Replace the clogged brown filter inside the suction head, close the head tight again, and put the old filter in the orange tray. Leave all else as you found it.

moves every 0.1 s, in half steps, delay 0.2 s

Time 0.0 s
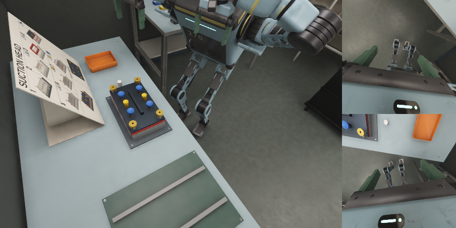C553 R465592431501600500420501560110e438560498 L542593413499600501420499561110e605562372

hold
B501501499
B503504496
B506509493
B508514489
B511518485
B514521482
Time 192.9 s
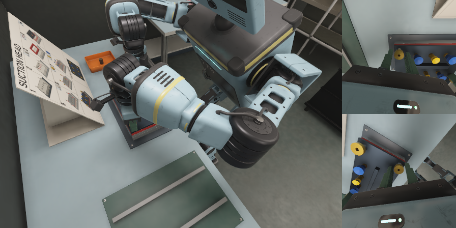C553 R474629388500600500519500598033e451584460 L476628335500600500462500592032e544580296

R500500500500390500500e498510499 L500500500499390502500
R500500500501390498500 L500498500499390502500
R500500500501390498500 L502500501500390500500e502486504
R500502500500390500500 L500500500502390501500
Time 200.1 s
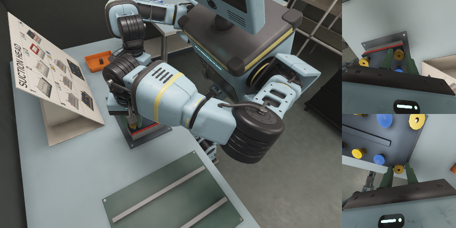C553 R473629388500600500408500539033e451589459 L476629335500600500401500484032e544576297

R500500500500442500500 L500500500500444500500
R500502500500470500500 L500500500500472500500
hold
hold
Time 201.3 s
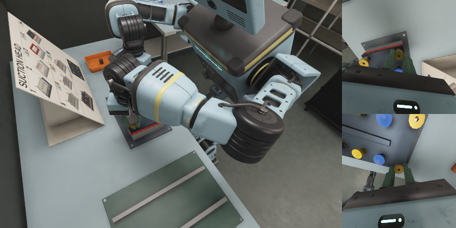C553 R474629388500600500418500558024e451589459 L476629335500600500400500504023e545576297

R499500502500604503500e503480502 L502500501501604498500
R500500500500602500500 L502500501501604498500
R500500500500602500500 L502500501500604497500
R500500500502602501500e503482502 L502500501500602497500e497508500
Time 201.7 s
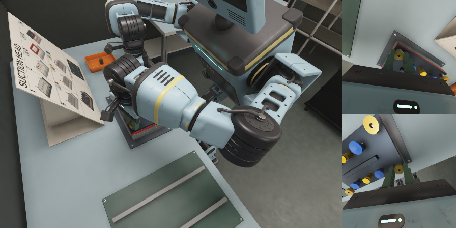C553 R474629388500600500483500599023e451586460 L476629335499600500432499573023e544578296

R500500500500602503500 L502500501500602497500
R500500500500602503500 L502500501500602497500
R500500500502602501500 L502500501500602497500
R500500500500598500500e505482503 L502500501500600497500e498506499
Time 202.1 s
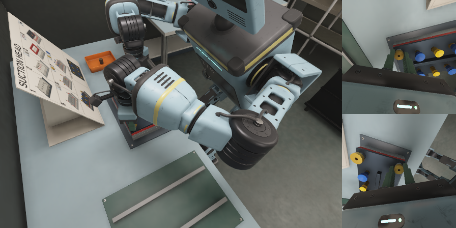C553 R474629388500600500557500582023e452583461 L476629335499600500503500600023e544581296

R500500500500578500500 L502500501500578497500
R500500500500552500500 L502500501500552497500
R498500499500528500500 L500500500500528500500
hold
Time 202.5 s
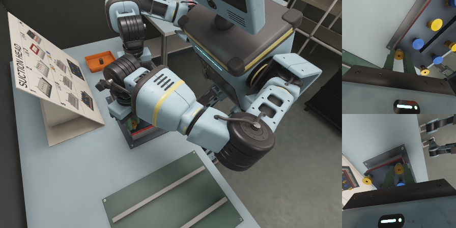C553 R474629388501600500595499532023e452580461 L476629335499600500563500578023e543583295

hold
L500500500500522500500
L500500500500544500500
L500500500500552500500
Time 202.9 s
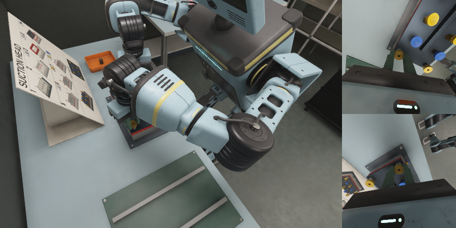C553 R474629388501600500597499525023e452580461 L476629335499600500569500573023e543584295

L500500500501554498500e500502500
L500500500500554497500
L500500500498550499500
L500500500500532500500
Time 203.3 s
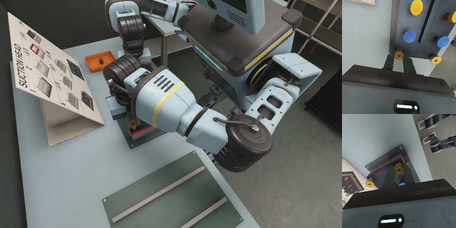C553 R474629388501600500597499525023e452580461 L476629335500600500592500539023e543585295

hold
L500500500500504500500
hold
R498500499499500502517 L500500500500504500517
hold
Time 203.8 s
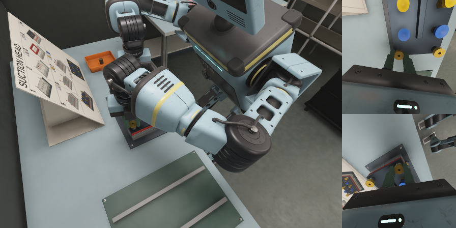C553 R474629388501600500597499525023e452580461 L476629335500600500598500522023e542586295

R500500500
hold
R500498500 L500496500
R500484500 L500480500
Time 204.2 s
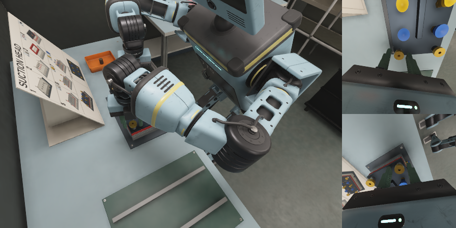C553 R474629388500600500597500525040e452580461 L476629335500600500598500520040e542586295

R499468502 L503462500
R498450506 L516444494e514468498
R494438515 L531434488e527462490
R488440531 L551440480e542466479
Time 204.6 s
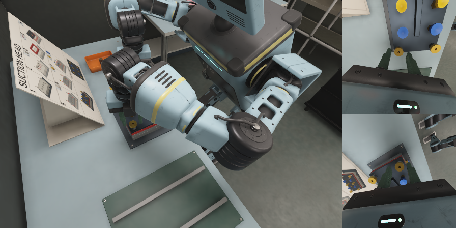C553 R473625389500600500597500525040e453578461 L477623335500600500598500520040e543584296

R482446546 L566456476e561464470
R480454552503500500500 L570464474e566468469
R482460549 L567464474
R486472537 L553474481
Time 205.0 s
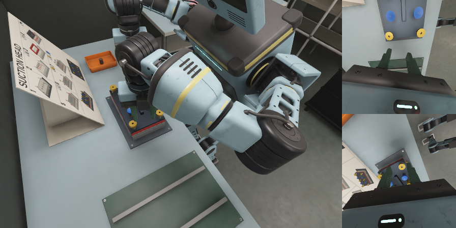C553 R470612396500600500597500525040e454573468 L489611330499600500598501520040e552576291

R490480525 L534484487
R495492511 L516492494
R498498503
hold
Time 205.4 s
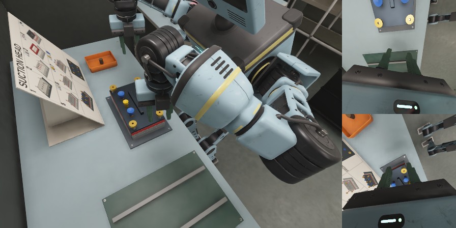C553 R468606404500600500597500525040e455571475 L499606326499600500598501520040e562573287

hold
hold
hold
hold
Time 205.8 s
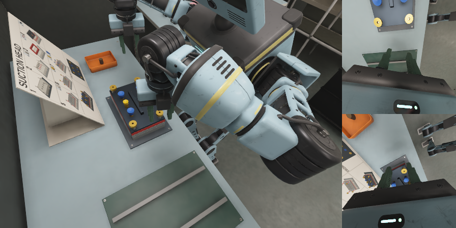C553 R468606404500600501597500525040e455571476 L499606326500600500598500520040e562573286

hold
hold
hold
hold
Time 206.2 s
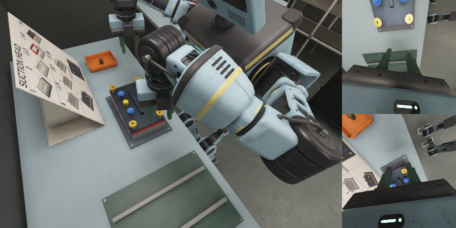C553 R468606404500600501597500525040e455571476 L499606326500600500598500520040e562573286

done
